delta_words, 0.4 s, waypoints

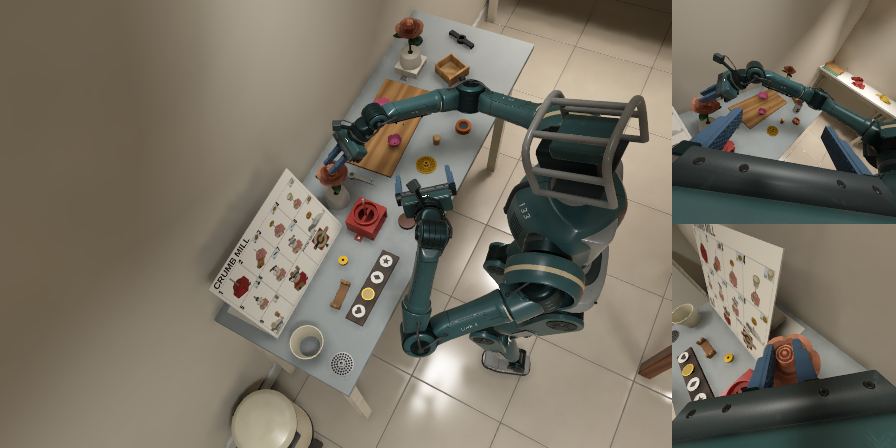R -226 1425 905, -70 62 -35, -45 -1 89, 24. L 40 1196 708, -3 37 93, 99 -12 9, 110. Base. Camera 1635, -13 89 44, 99 15 0

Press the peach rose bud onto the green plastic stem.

R left 1 down 2 near 2 close 9 L right 0 B500500500
